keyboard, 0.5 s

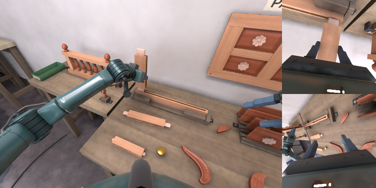R 364 307 244, -44 79 43, 72 60 -35, 78. L -5 347 517, 36 59 72, -90 0 44, 58. Base. Head 0 42. Camera 504, 0 67 74, 100 0 0

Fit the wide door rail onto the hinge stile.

L> f14 x10
